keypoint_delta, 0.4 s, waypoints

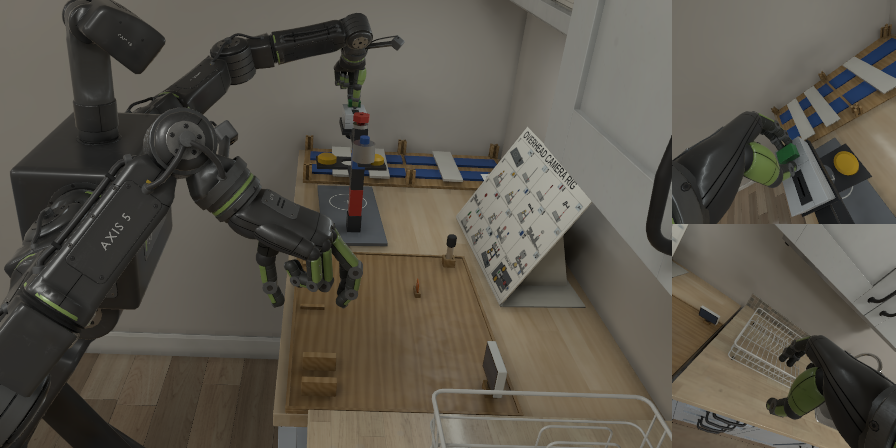R -7 414 623, 17 99 -1, 98 -17 -7, 59, tips 15 10 124, 24 84 125, 6 84 125, -10 41 66, -21 39 60. L 75 497 1656, 1 100 -2, 6 -2 -100, 24, tips 15 -28 124, 24 -67 126, 6 -67 126, -10 -43 56, -22 -41 51. Base. Camera 1667, 3 46 89, 100 -5 0

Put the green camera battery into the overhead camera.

R500500500495500501504499500t500500500i500500500m500500500r500500499l500500500 L499490500501501492500501509t500506500i500498500m500497500r500503508l500501506
